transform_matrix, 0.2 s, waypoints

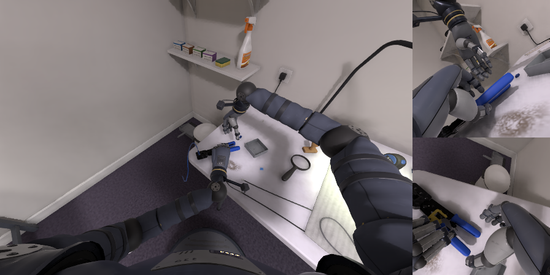R 574 -100 829, -42 -18 -89, 78 42 -46, 80, tips 15 0 124, 21 94 125, 4 95 125, -13 95 121, -27 93 108. L 516 -70 775, 76 -10 -64, -64 9 -77, 13, tips 15 -27 125, 15 -67 125, 7 -43 74, -10 -40 66, -21 -39 60. Base. Head 2 50. Camera 128 4 1323, 65 3 -76, 4 -100 0
right matrix: -0.456 0.783 -0.423 0.574 0.889 0.423 -0.176 -0.100 0.042 -0.456 -0.889 0.829; gripper: 0.080; thumb: 0.015 0.000 0.124; index: 0.021 0.094 0.125; middle: 0.004 0.095 0.125; ring: -0.013 0.095 0.121; little: -0.027 0.093 0.108
left matrix: -0.130 -0.637 0.760 0.516 -0.992 0.088 -0.095 -0.070 -0.006 -0.766 -0.643 0.775; gripper: 0.013; thumb: 0.015 -0.027 0.125; index: 0.015 -0.067 0.125; middle: 0.007 -0.043 0.074; ring: -0.010 -0.040 0.066; little: -0.021 -0.039 0.060
base: 0.000 0.000 0.000
head: 0.041 0.865

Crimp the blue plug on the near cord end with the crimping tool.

right matrix: -0.556 0.749 -0.359 0.584 0.828 0.537 -0.163 -0.106 0.071 -0.388 -0.919 0.840; thumb: 0.015 -0.001 0.124; little: -0.028 0.095 0.107
left matrix: -0.130 -0.637 0.760 0.516 -0.992 0.089 -0.095 -0.071 -0.007 -0.766 -0.643 0.776; gripper: 0.012; thumb: 0.015 -0.028 0.124; middle: 0.006 -0.043 0.074
